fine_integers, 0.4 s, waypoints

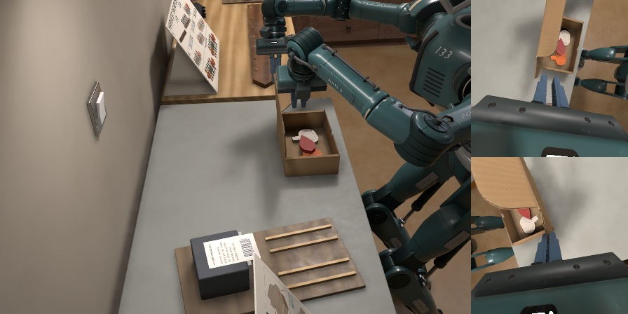R 518 -157 170, 1 49 -87, 99 -15 -7, 2. L 482 141 272, 0 -41 -91, -100 -1 1, 11. Base. Camera 606 1173 927, 3 -78 -62, -100 0 -5
51775,-15673,16955,-20739,-17502,-4723,212,48191,14140,27205,20003,-19719,4210,1128,0,0,0

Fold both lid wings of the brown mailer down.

51806,-15695,16857,-20760,-17500,-4695,0,52691,16245,21886,19393,-18740,4398,3462,-9,-7,-3
